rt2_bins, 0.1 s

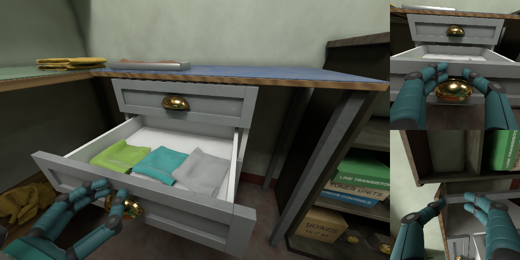R 465 -336 745, 100 4 -7, -7 0 -100, 34, tips 0 -26 145, 12 25 146, -12 25 146. L 288 223 653, 100 0 -5, 0 -100 0, 26, tips 0 22 145, 12 -21 147, -12 -21 146. Base. Head 17 29. Camera 175 27 874, 84 26 -48, 29 -96 0

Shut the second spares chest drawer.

0 128 128 128 128 128 128 186 128 128 128 128 128 128 128 128 128 131 128 128 128 128 128 203 128 128 128 128 128 128 128 128 128 128 128 128 128 128
